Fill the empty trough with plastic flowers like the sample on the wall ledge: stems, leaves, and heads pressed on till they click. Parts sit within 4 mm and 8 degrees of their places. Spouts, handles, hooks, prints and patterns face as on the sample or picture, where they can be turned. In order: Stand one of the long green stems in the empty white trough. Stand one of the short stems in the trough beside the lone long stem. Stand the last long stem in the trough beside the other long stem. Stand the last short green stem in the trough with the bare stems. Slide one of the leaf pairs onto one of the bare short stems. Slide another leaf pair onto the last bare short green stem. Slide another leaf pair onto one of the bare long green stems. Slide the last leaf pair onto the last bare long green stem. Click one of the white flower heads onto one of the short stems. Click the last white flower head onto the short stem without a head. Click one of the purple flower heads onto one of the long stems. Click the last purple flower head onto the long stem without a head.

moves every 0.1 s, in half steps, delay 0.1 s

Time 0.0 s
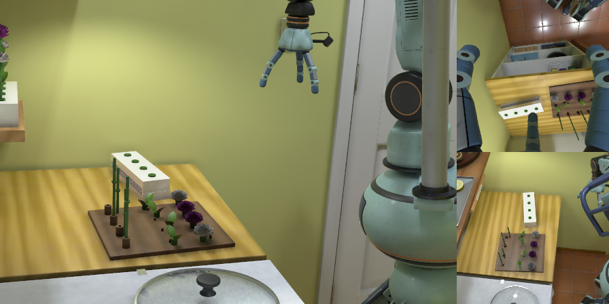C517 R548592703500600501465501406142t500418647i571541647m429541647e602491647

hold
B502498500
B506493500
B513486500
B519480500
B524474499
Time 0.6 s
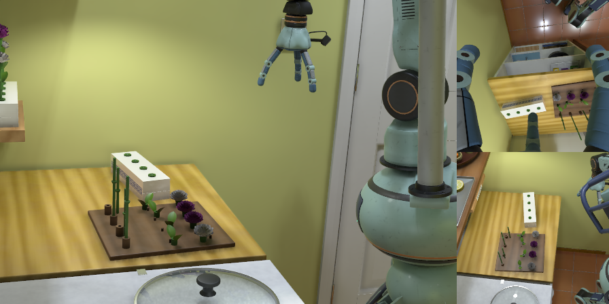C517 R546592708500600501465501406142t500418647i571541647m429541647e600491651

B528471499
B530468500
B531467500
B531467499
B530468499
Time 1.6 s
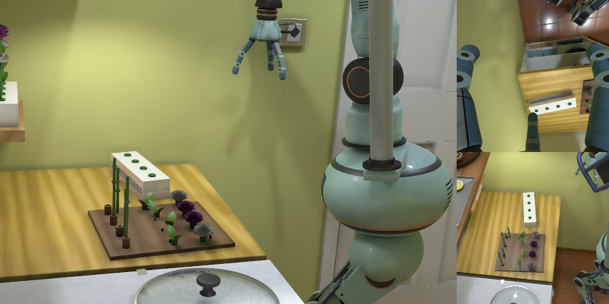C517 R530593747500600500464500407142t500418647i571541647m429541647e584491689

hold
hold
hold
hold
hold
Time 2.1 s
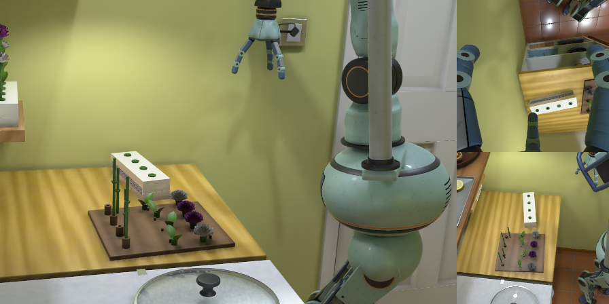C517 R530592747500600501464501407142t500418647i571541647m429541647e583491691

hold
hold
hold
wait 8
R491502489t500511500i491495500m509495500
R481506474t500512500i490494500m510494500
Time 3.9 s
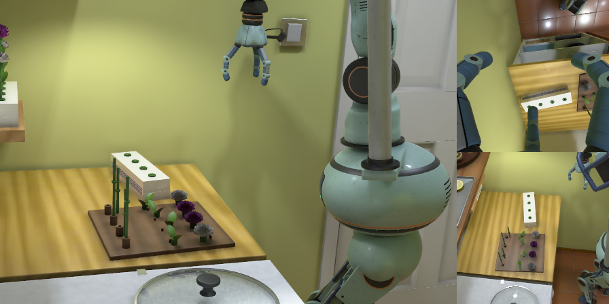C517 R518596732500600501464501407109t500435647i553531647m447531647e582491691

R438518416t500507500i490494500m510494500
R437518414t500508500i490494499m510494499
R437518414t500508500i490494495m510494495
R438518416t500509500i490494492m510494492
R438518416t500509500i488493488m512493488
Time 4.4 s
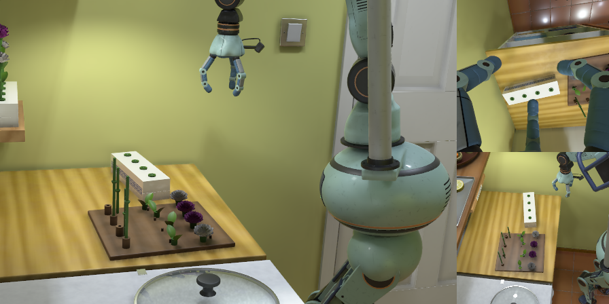C517 R501600708500600501464501407076t500447646i537521643m463521643e574493692

R437518414t500511496i489494491m511494491
R438518416t500512492i490495494m510494494
R438518416t500512489i492495498m508495498
R437518414t500513490i495497499
R436518417498498501500t500510494i496497500m504498500
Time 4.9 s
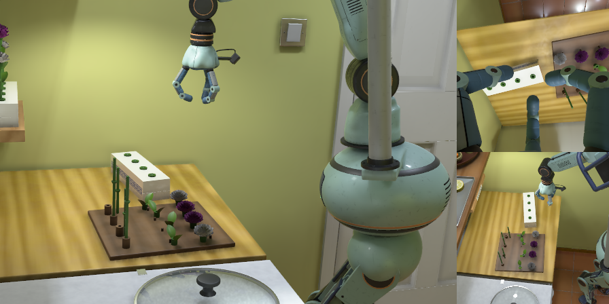C517 R484605685500600501464501407039t500466637i521512633m479512633e560497688

R436518417t500507497
R438518416t500505499
R437520414t500504500
R437518418t500504500
R437518418t500503500
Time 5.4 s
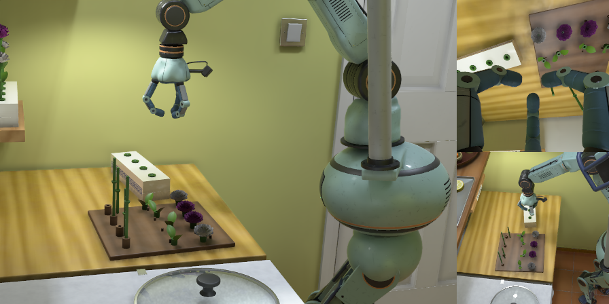C517 R467610661500600501465501406028t500476633i518510633m482511633e543507680

R438518416
R438518416
R438518416
R439518417
R445518423
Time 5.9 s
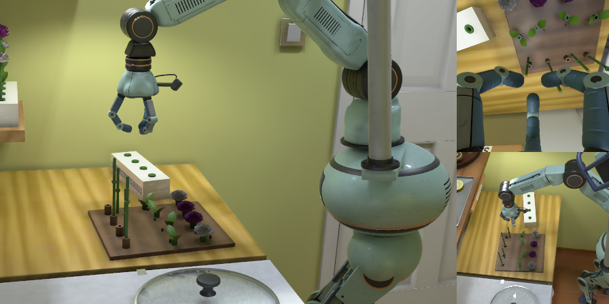C517 R449615638500600501465501406026t500479632i518510633m482511633e528522667

R451516434
R463512452
R478506469
R489502485
hold
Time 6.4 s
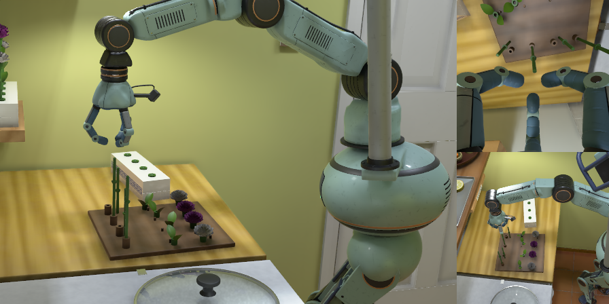C517 R439618624500600500465500406026t500479632i518510633m482511633e518540657

hold
R500500500
R500502500
R500516500
R501530502
R501544502
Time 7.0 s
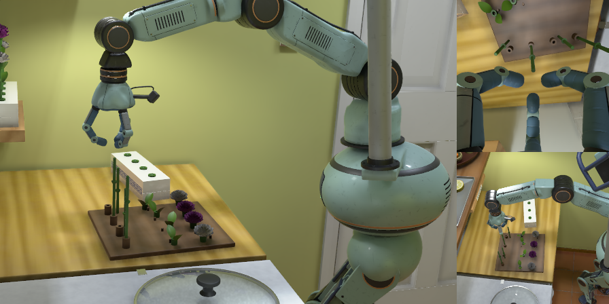C517 R439619624500600500465500406026t500479632i518510633m482511633e518541657

R501552502
R501556502
R501554502t500504500i495498500m504497500
R500546500
R500534500t500504500i495498500m504497500
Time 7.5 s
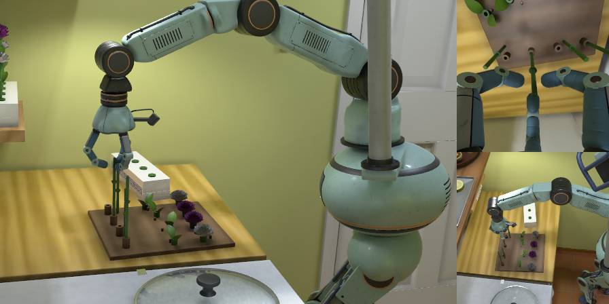C517 R439633624500600500465500406024t500480632i517510633m482510633e516545656

R500526500t500504500i496497500m505497500
R500520500t500504500i496497500m505498500
R500510500t500504500i496497500m505498500
Rt500504500i495497500m505497500
Rt500504500i495497500m505497500
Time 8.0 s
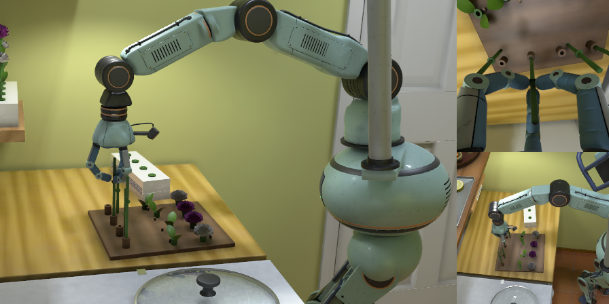C517 R439640624500600500465500406009t500486633i510506633m490506633e515548656

Rt500505500i495497500m505497500
Rt500502498i496498497m503498497
Rt500505495i491495492m509495492
R500500500t500509492i487492487m513492487
R500488500m513492488
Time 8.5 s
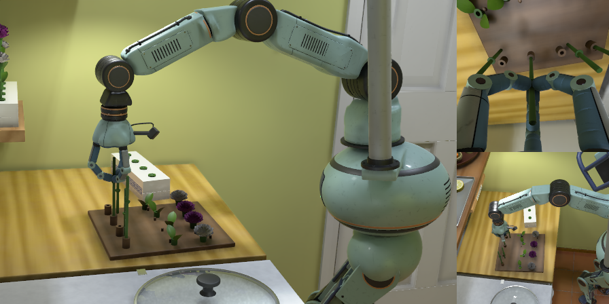C517 R439640624500600500465500406002t500489632i507504633m493504633e515548656

R500474500
R498458504
R493448508
R483448526
R471454546
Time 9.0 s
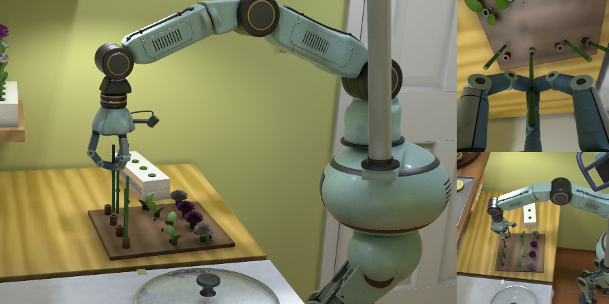C517 R438631625499600500465500406001t500490632i507503632m493504632e516544657

R459462569
R454470584
R455478595
R463486600
R472490604
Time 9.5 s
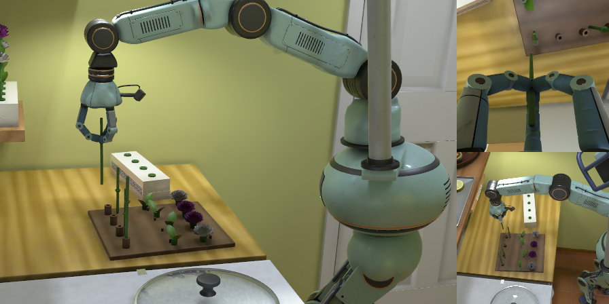C517 R428622645500600500465500406001t500490632i507503632m493504632e512548666

R481492608
R491496609
R500498608
R512500606
R521502605
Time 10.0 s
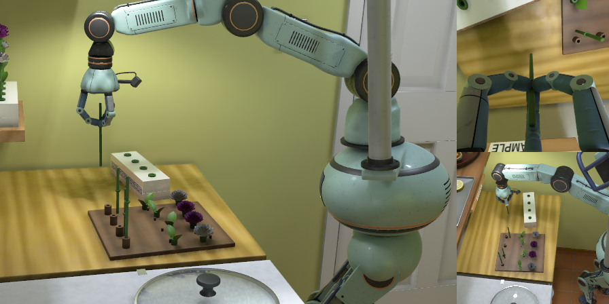C517 R424620674500600500465500406001t500490632i507503632m493504632e510547680

R531502602
R539504600
R541504587
R538504575
R531504554
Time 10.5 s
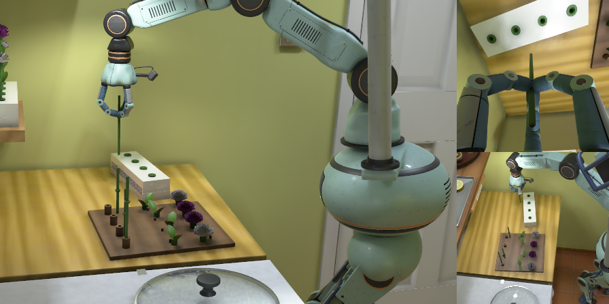C517 R433621702499600500465500406001t500490632i507503632m493504632e516536694

R522502534
R512500516
R503500505
hold
hold
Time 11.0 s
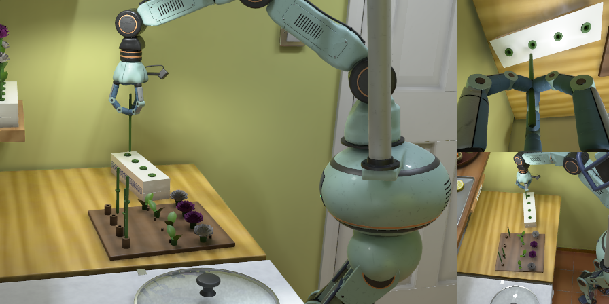C517 R438621710500600500465500406001t500490632i507503632m493504632e519532698

R507512500499500498500
R514522501497500499500
R517526502497500499500
R515524503497500499500
R508522502
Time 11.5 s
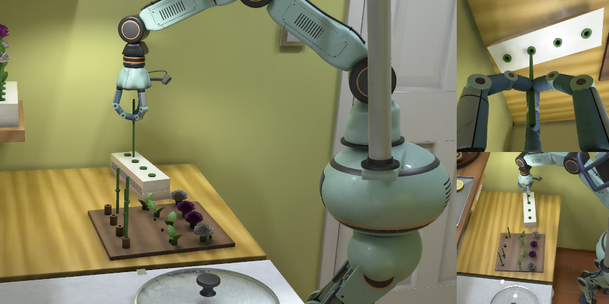C517 R441626710500600499465499406001t500490632i507503632m493504632e520531698

R503518501
R502522499
R500528500
R500538500
R500548500
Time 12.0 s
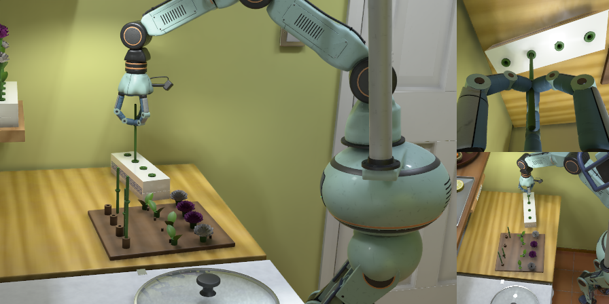C517 R441630711500600498465498406002t500489630i507503631m493504631e519532699

R500550500
R502544499
R502542499
R502540499
R502538499
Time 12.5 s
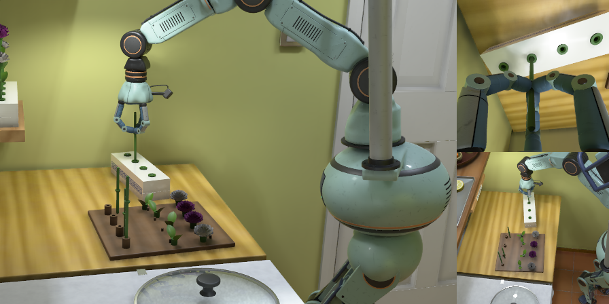C517 R441636711500600498465498406002t500489630i507503630m493504631e518535699

R502538499
hold
hold
hold
R500512500t500505498i493496496m507496496
R500502500t500500501i499500500m501500500
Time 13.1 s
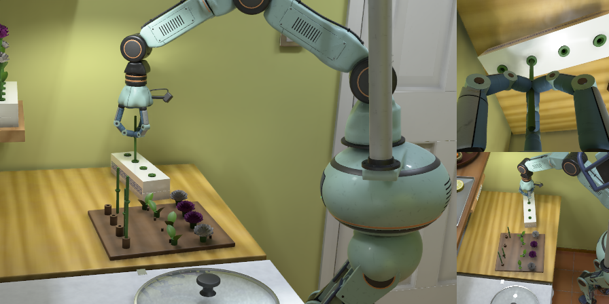C517 R441638711500600498465498406002t500489630i507503630m493504631e517536699

R500500500t500498500i502501500m498501500
R500500500t500495500i504502500m496502500
Rt500490501i509505500m490505500
Rt500491501i510506501m490505501
Rt500496501i507504501m493504501
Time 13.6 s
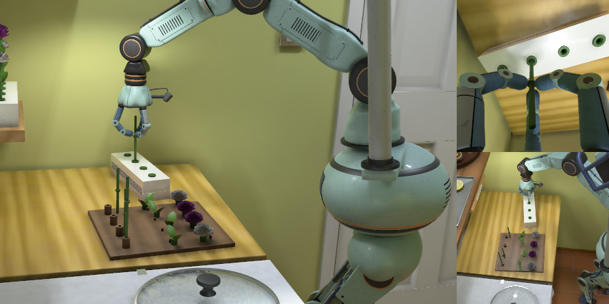C517 R441638711500600498465498406017t500481631i513507631m487508631e517536699

Ri503502501m497502501
R500498500
R500486500i500501501
R500470500
R500450500
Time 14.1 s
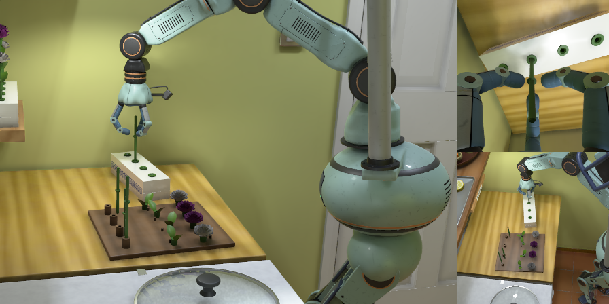C517 R441635711500600498465498406025t500479632i518510632m482510632e517535699

R501434497
R500434488
R498446476
R497462451500498500500
R498476428500496500500
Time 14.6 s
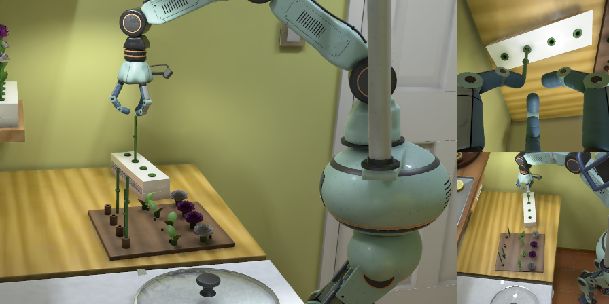C517 R441620707500600498465498406025t500479632i518511633m482510632e522528697

R499492409502496499500
R497504398502496499500
R497512394500496500500
R497518398500496500500
R497524398500496500500
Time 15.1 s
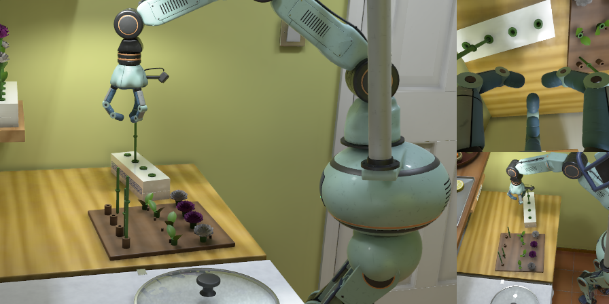C517 R440619680500600499469500405025t500479632i518511633m482510632e522527686

R497528398500496500500
R495532399501496502500
R497536403
R497536410498496501500
R499534425
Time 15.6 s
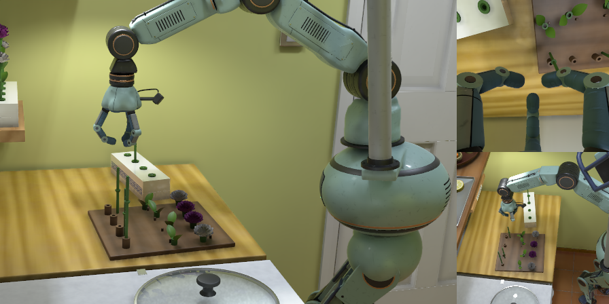C517 R439628652500600500472500404025t500479632i518511633m482510632e518533672

R498530448500498500500
R499524470
R499512487
hold
R500500500
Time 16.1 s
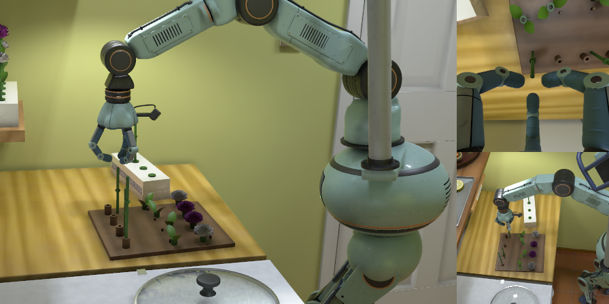C517 R439634642500600500474500404025t500479632i518511633m482510632e516539665

hold
R500502500
R501512502
R501524502
R500536500
R500546500
R500548500
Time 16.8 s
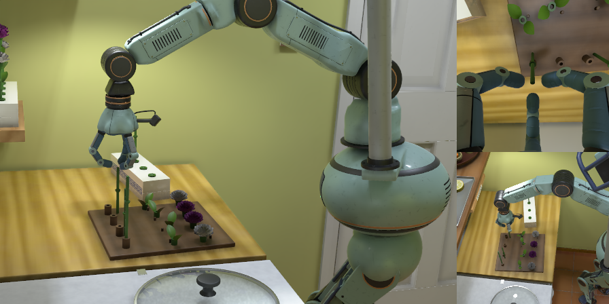C517 R439639642500600500474500404025t500479632i518511633m482510632e515541665

R501544502
R500534500
R500524500t500505501i496497500m504498501
R500520500
R502518499t500504500i496497500m504498500
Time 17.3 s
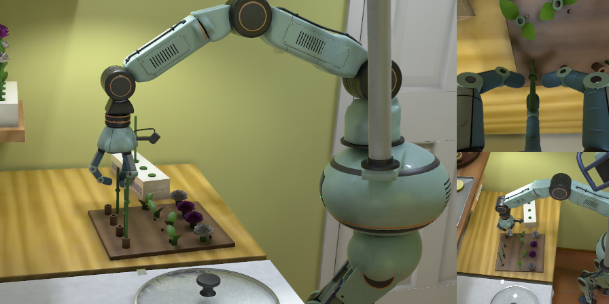C517 R439649642500600500474500404023t500481632i517510633m483510632e512547665

Rt500504500i495497500m505497500
R500502500t500504500i495498500
Rt500504500i495498500m504497500
Rt500505500i495497500m505497500
Rt500505500i495497500m505497500
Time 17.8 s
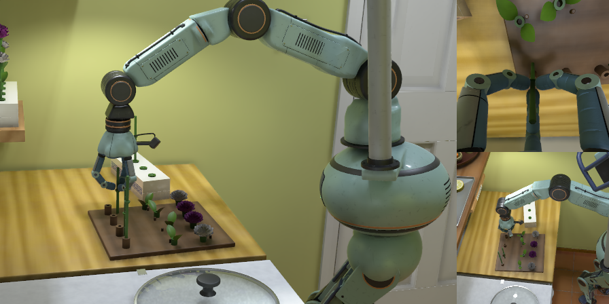C517 R439652642500600500474500404008t500488633i510506633m489506633e512548665

Rt500502500i498498500m502499500
Rt500503497i495497495m505497495
R500500500t500507494i489494490m511494490
R500488500t500510492i486492487m514492487
R499474503m513493489
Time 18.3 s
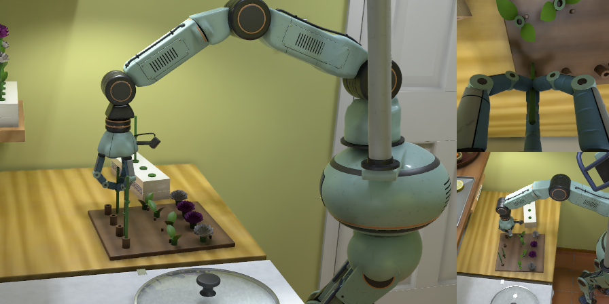C517 R439652642500600500474500404002t500491632i507504632m492504632e512548665

R499456514i487493489
R496442530
R495434551500498500500
R493434573
R494438586500498500500
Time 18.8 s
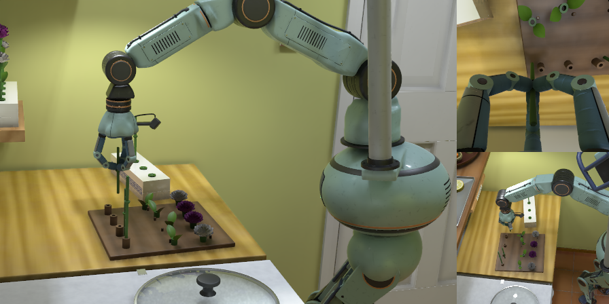C517 R438639649500600500474500403001t500491632i507504632m492504632e515540669

R493444592500496500500
R491452593
R490458596502498499500
R489462598502496499500
R490466603500496500500
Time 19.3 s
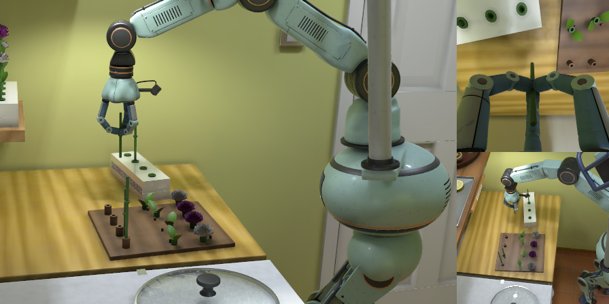C517 R436624674500600500477500403001t500491632i507504632m492504632e518532681

R492476603
R491482604500498500500
R490492603502496499500
R491502604502496499500
R491518597
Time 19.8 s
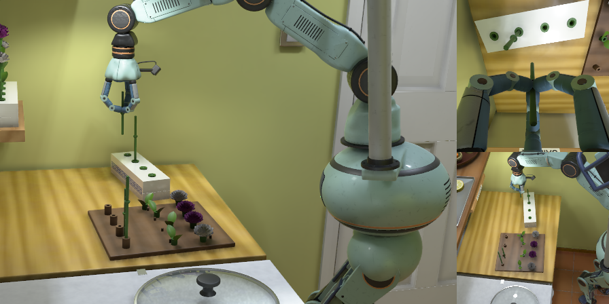C517 R434618703500600500480500402001t500491632i507504632m492504632e517534694

R491536586500498500500
R494550566
R496558541501498502500
R498550520
R500538507
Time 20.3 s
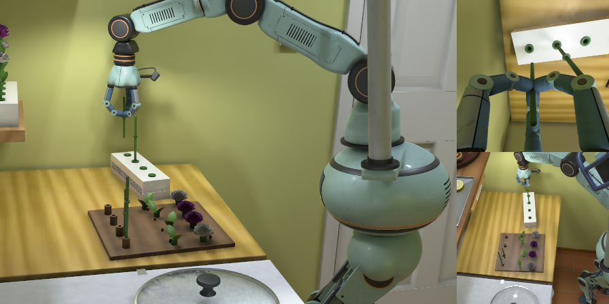C517 R432628723500600500482500402001t500491632i507504632m492504632e514544704

R501520502
hold
hold
hold
R505510501
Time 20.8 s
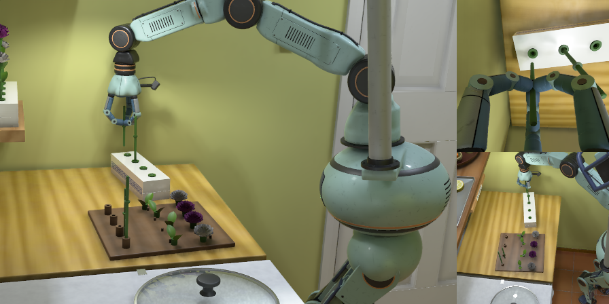C517 R432633724500600500482500402001t500491632i507504632m492504632e513546705

R511522503
R512526505497500499500
R511524503
R507522500
R503518501
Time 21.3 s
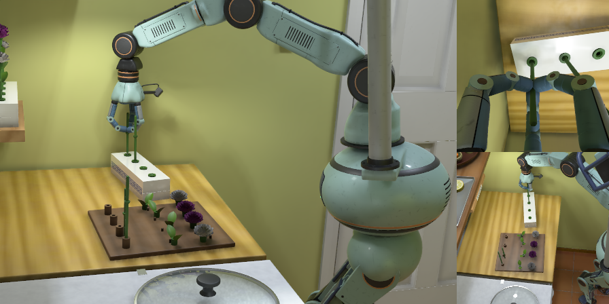C517 R435639725500600499482499402001t500491632i507504632m492504632e513546706

R500522500
R498526501
R500536500
R500542500
R500538500
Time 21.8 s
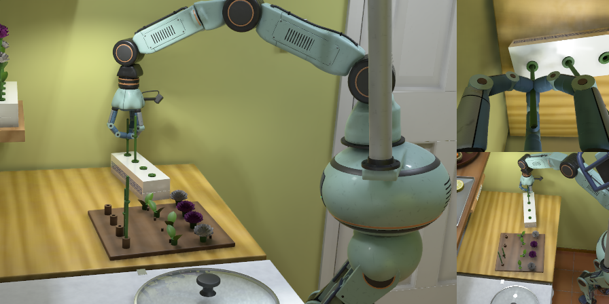C517 R434644725499600499482499402001t500491631i507505631m492505631e512548706

R502534499
R500530500
R500528500
R500526500
R502526499
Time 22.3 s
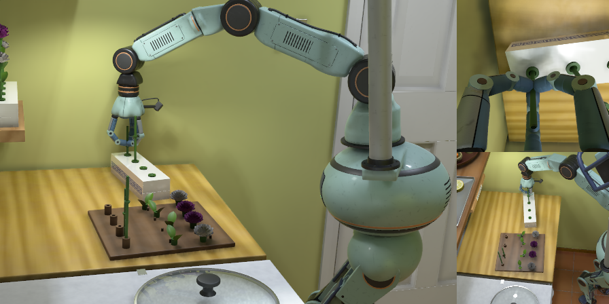C517 R434649725499600499482499402001t500491631i507505631m492505631e511551707

R502522499
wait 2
R500510500t500504498i493496496m507496496
R500500500t500500501i499500500m501500500
R500500500t500498500i502501500m498501500
Rt500496500i504502500m496502500
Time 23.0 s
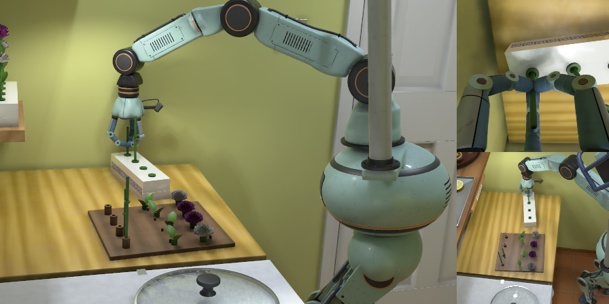C517 R434649725500600499482499402002t500491631i507505631m492505631e511551707

R500502500t500490500i509505500m491505500
Rt500489501i509505501m491505501
Rt500493501m494503501
hold
R500496500
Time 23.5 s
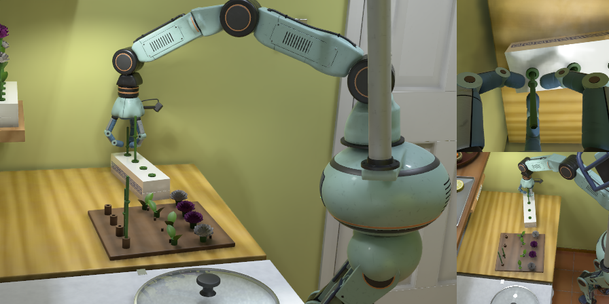C517 R434649725500600499482499402024t500479632i517510632m482510632e511551707

R500484500
R500468500
R500444500
R499424498
R499418498
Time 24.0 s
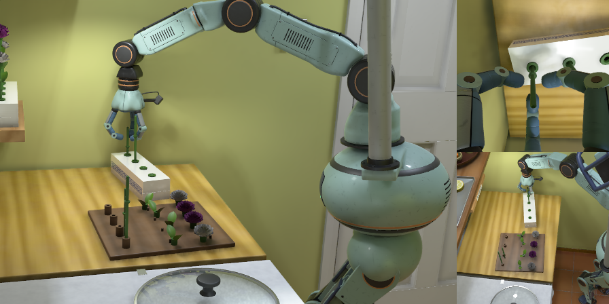C517 R434642725500600499482499402026t500479632i518511632m482510632e513547706

R500416493
R503426477
R506440455
R509452431500502500500
R510460413
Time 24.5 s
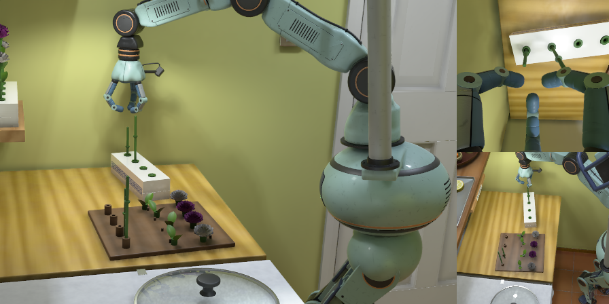C517 R435621720500600499482499402026t500479632i518511632m482510632e517536703

R512470404
R513478398499502498500
R512486396
R512490396500502500500
R514494395500502500500
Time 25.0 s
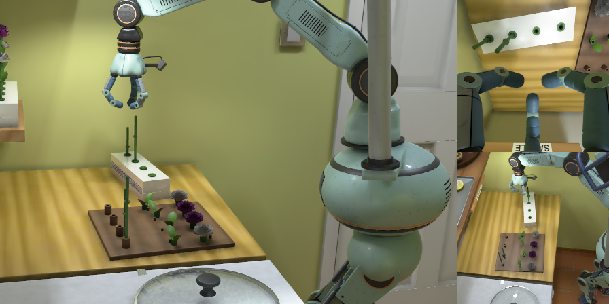C517 R438613693500600499480499402026t500479632i518511632m482510632e522527690

R514494395500502500500
R512498396
R512502396499502498500
R513504394
R513506394500502500500
